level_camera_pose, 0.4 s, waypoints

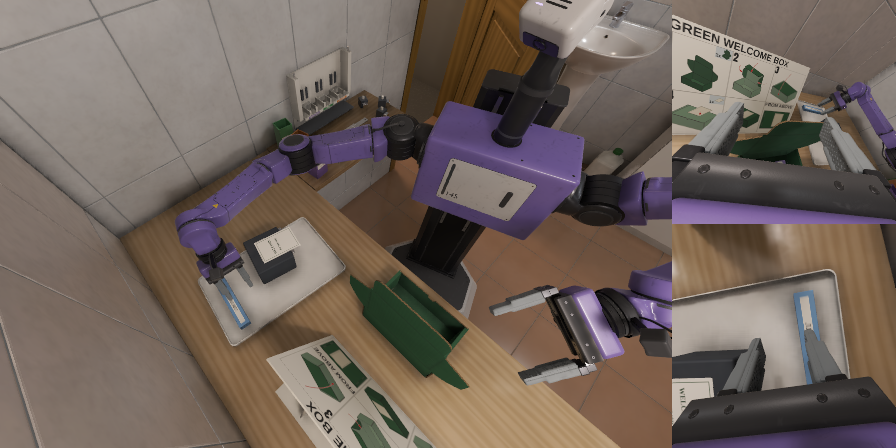R -273 762 308, 25 92 -31, -79 1 -61, 49. L 266 494 108, -91 36 -20, -34 -37 86, 94. Base. Camera 844, -1 83 56, 100 2 0
R432691327525592469421501439049 L566623277409536480466463586094 B500500500

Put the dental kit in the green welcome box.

R422693325525591467420500440049 L566624277409536480466463586094
